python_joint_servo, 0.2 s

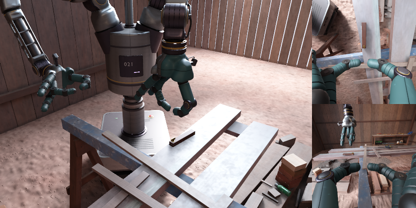R joints 53 55 8 120 91 66 -98, 644 -238 921, 74 66 -7, 66 -75 -3, 22, tips 0 -27 208, 37 164 207, 0 23 211, -37 164 207. L joints -5 62 -2 58 -21 62 -130, 883 147 920, 1 0 -100, 81 59 0, 20, tips 0 26 208, 37 -164 207, 0 -23 211, -37 -164 207. Torso joints 107. Camera 1734 4 1393, -89 9 -45, 10 100 0
right.servo_j([0.921, 0.952, 0.144, 2.095, 1.584, 1.155, -1.716])
right.gripper.move(0.022)
right.move_thumb(0.000, -0.027, 0.208)
right.move_index(0.037, 0.164, 0.207)
right.move_middle(0.000, 0.023, 0.211)
right.move_ring(-0.037, 0.164, 0.207)
left.servo_j([-0.079, 1.081, -0.035, 1.010, -0.359, 1.091, -2.276])
left.gripper.move(0.020)
left.move_thumb(0.000, 0.026, 0.208)
left.move_index(0.037, -0.164, 0.207)
left.move_middle(0.000, -0.023, 0.211)
left.move_ring(-0.037, -0.164, 0.207)
torso.move(0.107)

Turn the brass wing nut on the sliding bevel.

right.servo_j([0.921, 0.945, 0.147, 2.100, 1.587, 1.152, -1.715])
right.move_index(0.037, 0.164, 0.206)
right.move_middle(0.000, 0.024, 0.211)
right.move_ring(-0.037, 0.164, 0.206)
left.servo_j([-0.082, 1.079, -0.042, 1.007, -0.352, 1.095, -2.280])
left.gripper.move(0.021)
left.move_index(0.037, -0.164, 0.206)
left.move_middle(0.000, -0.024, 0.211)
left.move_ring(-0.037, -0.164, 0.206)
torso.move(0.083)
